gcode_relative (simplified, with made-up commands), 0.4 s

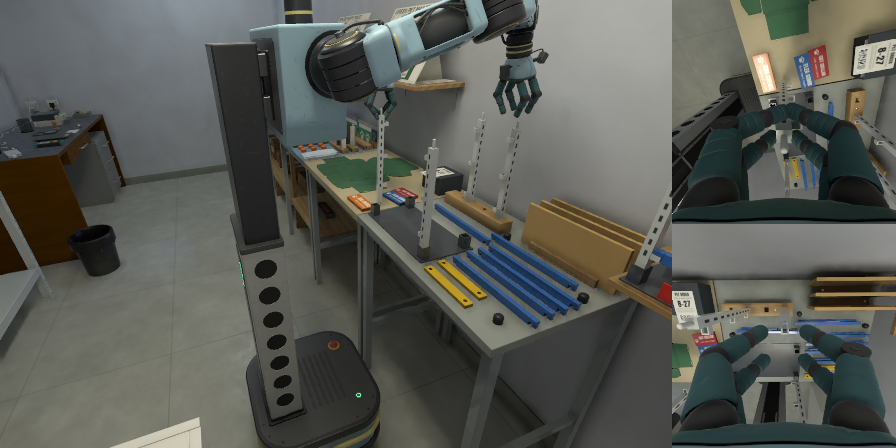R 621 -98 1157, 18 0 -98, 0 -100 0, 32, tips 18 -24 131, 19 24 131, -19 24 131, -19 -24 131. L 385 243 1108, 0 0 -100, 98 -19 0, 0, tips 19 8 125, 19 -2 121, -19 -14 130, -19 14 130. Base. Camera -193 -855 1350, 31 83 -47, 93 -36 -3

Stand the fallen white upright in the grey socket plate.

T1 G91 G1 X0.0 Y0.0 Z0.0 A0.0 B0.0 C0.0 S31.9
T2 G91 G1 X0.0 Y0.0 Z0.0 A0.0 B0.0 C0.0 S20.5
T2 M100 (thumb) 0.0 20.6 10.1
T2 M100 (index) 0.0 -28.5 15.1
T2 M100 (middle) 0.0 -29.7 18.8
T2 M100 (ring) 0.0 30.1 19.3
